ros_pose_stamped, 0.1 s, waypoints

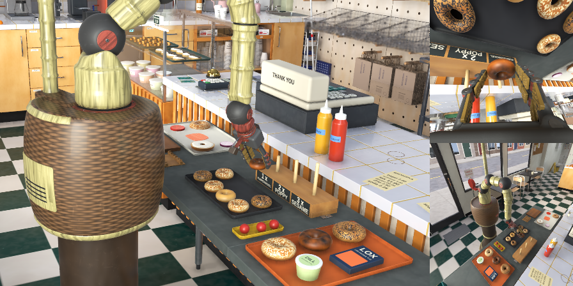R 602 -114 968, 59 16 -79, -13 99 11, 66. Base. Camera -840 -1324 1674, 67 67 -33, 71 -70 4
pose: {position: {x: 0.6019, y: -0.1143, z: 0.9681}, orientation: {x: -0.043, y: 0.944, z: 0.072, w: 0.318}}
gripper: {position: 0.0662}
base: {forward: 0.0000, left: 0.0000, turn_left: 0.000}

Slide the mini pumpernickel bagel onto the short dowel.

pose: {position: {x: 0.7027, y: -0.1046, z: 1.0112}, orientation: {x: 0.097, y: 0.941, z: 0.021, w: 0.324}}
gripper: {position: 0.0657}
base: {forward: 0.0004, left: 0.0003, turn_left: 0.000}
